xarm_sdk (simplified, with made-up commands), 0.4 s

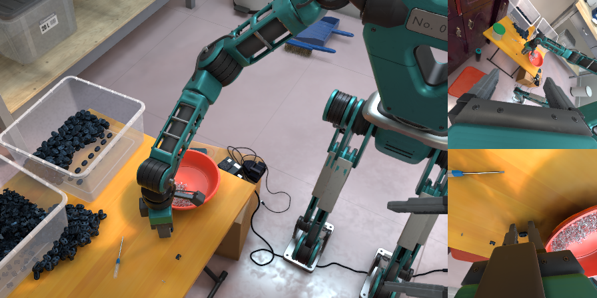R 424 -416 11, 0 0 -100, -79 -61 0, 25. L 469 43 426, 1 -78 -63, -85 -34 41, 94. Camera 833 -17 954, -56 -32 -76, -51 86 1
right.set_servo_cartesian([424.1, -416.1, 11.2, 180.0, 0.0, -52.1])
right.set_gripper_position(225)
left.set_servo_cartesian([469.0, 42.8, 426.1, 147.3, -41.4, -45.3])
left.set_gripper_position(850)

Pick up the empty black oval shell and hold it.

right.set_servo_cartesian([422.9, -412.2, 10.2, 180.0, 0.0, -52.1])
right.set_gripper_position(0)
left.set_servo_cartesian([469.3, 42.5, 426.0, 147.3, -41.4, -45.2])
